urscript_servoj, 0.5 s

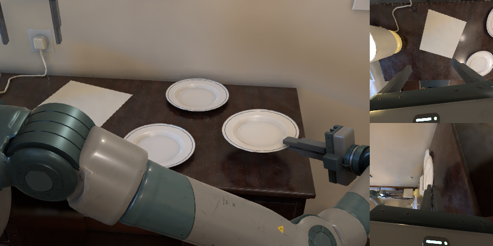R joints 3 59 17 59 127 -85 1, 536 -640 74, 62 74 -28, -18 -22 -96, 4. L joints 100 16 -83 77 -83 101 -110, 669 42 266, 0 0 -100, 12 -99 0, 128. Torso joints 644. Camera -410 -477 778, 82 9 -57, 11 -99 0
servoj([0.0550, 1.0362, 0.2976, 1.0277, 2.2220, -1.4856, 0.0178]) # right
rq_move(248) # right
servoj([1.7489, 0.2711, -1.4559, 1.3425, -1.4411, 1.7615, -1.9243]) # left
rq_move(0) # left
set_torso([0.644])

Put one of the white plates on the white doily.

servoj([0.0945, 0.9870, 0.2036, 1.2486, 2.1916, -1.3725, 0.1292]) # right
rq_move(254) # right
servoj([1.7489, 0.2716, -1.4557, 1.3436, -1.4411, 1.7614, -1.9238]) # left
